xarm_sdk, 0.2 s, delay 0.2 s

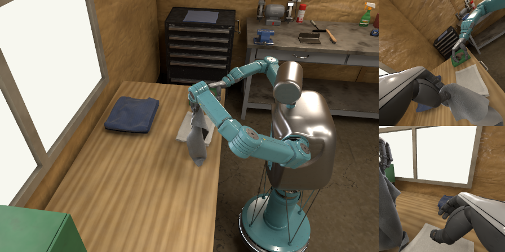R 505 -205 1032, 20 65 -73, 97 -3 25, 39, tips 15 20 124, 21 74 125, 4 74 125. L 553 61 1159, 4 -10 -99, -36 93 -10, 0, tips 23 -44 123, 22 -58 126, 5 -48 123. Base. Camera 409 1161 1979, 12 -76 -64, -99 -16 1
right.set_servo_cartesian([504.6, -204.9, 1032.4, 161.4, -39.6, 100.5])
right.set_gripper_position(349)
right.move_thumb(14.8, 19.7, 124.1)
right.move_index(21.1, 74.0, 125.0)
right.move_middle(3.6, 74.3, 125.5)
left.set_servo_cartesian([552.8, 61.1, 1158.9, -174.0, 0.0, -158.7])
left.set_gripper_position(0)
left.move_thumb(22.6, -43.7, 123.0)
left.move_index(21.9, -57.9, 126.4)
left.move_middle(5.4, -48.3, 122.7)
base.move(0.0, 0.0, 0.0)

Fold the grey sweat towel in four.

right.set_servo_cartesian([504.3, -204.8, 1032.5, 161.4, -39.6, 100.4])
right.set_gripper_position(347)
right.move_thumb(15.1, 19.9, 124.2)
right.move_index(21.0, 74.1, 124.9)
right.move_middle(3.7, 74.3, 125.4)
left.set_servo_cartesian([556.4, 70.9, 1155.0, -168.3, -0.2, -141.8])
left.move_thumb(21.3, -77.0, 103.8)
left.move_index(18.6, -28.3, 111.3)
left.move_middle(5.0, -42.0, 118.8)
